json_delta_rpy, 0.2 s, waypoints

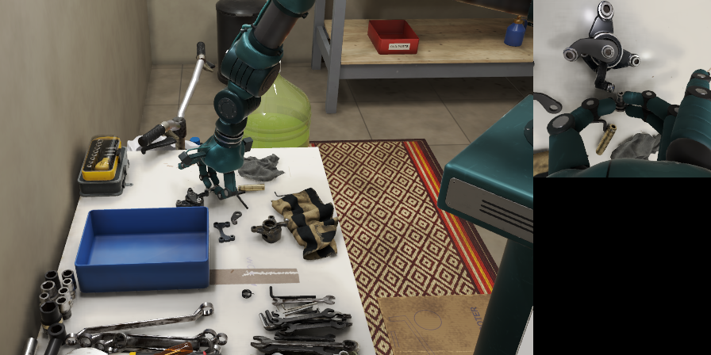R 695 132 22, 27 4 -96, 94 -24 25, 10, tips 0 -18 129, 35 91 139, 12 9 130, -12 12 131, -35 88 140. Camera -142 942 824, 54 -64 -55, -76 -65 2

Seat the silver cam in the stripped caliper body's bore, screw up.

{"arm": {"position": {"x": -4.1, "y": 0.4, "z": 1.2}, "rotation": {"roll": 16.9, "pitch": -6.3, "yaw": -1.0}, "grip": 0.00, "thumb": {"thumb_x": 0.0, "thumb_y": 2.7, "thumb_z": -1.4}, "index": {"index_x": 0.0, "index_y": 2.0, "index_z": -1.0}, "middle": {"middle_x": 0.0, "middle_y": -1.4, "middle_z": -0.8}, "ring": {"ring_x": 0.0, "ring_y": -3.3, "ring_z": -2.0}, "little": {"little_x": 0.0, "little_y": 3.2, "little_z": -3.2}}}
